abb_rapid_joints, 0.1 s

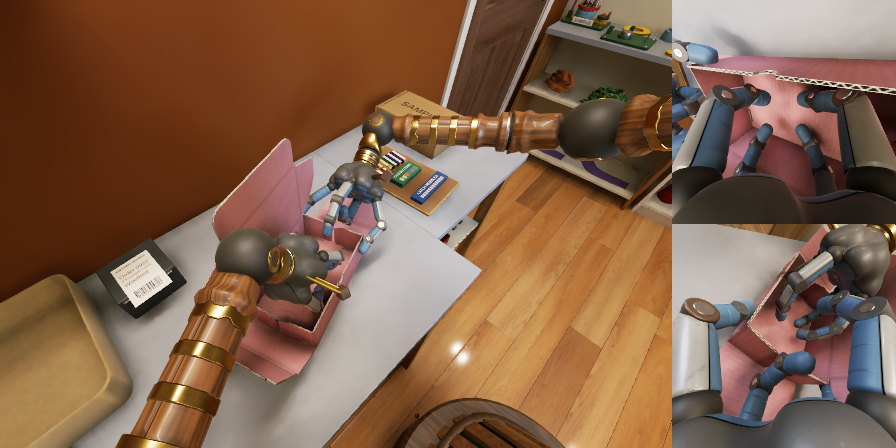R joints 41 50 -81 63 115 -82 -7, 672 -77 66, -28 85 -45, 95 31 -2, 155, tips 0 -66 180, 72 0 179, -5 109 178, 26 0 113. L joints 46 55 -99 99 64 -59 25, 660 12 34, 14 -47 -87, -85 40 -35, 58, tips 0 39 178, 39 0 179, 0 -39 179, -40 0 179. Torso joints 405. Base. Camera 379 229 623, 44 -46 -77, -73 -68 -1
T_ROB_R: MoveAbsJ [41.4,49.9,-81.3,63.1,114.6,-81.6,-7.2], vmax, fine, tool0;
T_ROB_R: g_MoveTo 155.1;
T_ROB_R: Set_thumb [0.0,-65.7,180.0];
T_ROB_R: Set_index [72.0,0.2,178.9];
T_ROB_R: Set_middle [-5.2,109.1,178.2];
T_ROB_R: Set_ring [25.9,-0.4,112.9];
T_ROB_L: MoveAbsJ [45.6,55.3,-99.0,98.7,63.9,-59.4,24.5], vmax, fine, tool0;
T_ROB_L: g_MoveTo 58.3;
T_ROB_L: Set_thumb [0.0,38.5,178.0];
T_ROB_L: Set_index [39.2,0.0,178.6];
T_ROB_L: Set_middle [0.0,-39.3,178.8];
T_ROB_L: Set_ring [-40.2,0.0,178.9];
Set_torso [405.1];
Set_base [0.0,0.0,0.0];

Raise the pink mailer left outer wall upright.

T_ROB_R: MoveAbsJ [41.8,49.7,-81.2,63.8,114.2,-80.6,-7.3], vmax, fine, tool0;
T_ROB_R: g_MoveTo 140.4;
T_ROB_R: Set_thumb [0.0,-51.4,178.1];
T_ROB_R: Set_index [71.9,0.2,178.8];
T_ROB_R: Set_middle [-2.1,101.5,181.0];
T_ROB_R: Set_ring [26.1,-0.3,112.9];
T_ROB_L: MoveAbsJ [44.9,56.4,-98.1,100.1,63.7,-62.2,27.6], vmax, fine, tool0;
T_ROB_L: g_MoveTo 71.1;
T_ROB_L: Set_thumb [0.0,50.5,182.1];
T_ROB_L: Set_index [39.6,0.0,178.7];
T_ROB_L: Set_middle [0.0,-39.7,178.9];
T_ROB_L: Set_ring [-45.2,3.0,180.9];
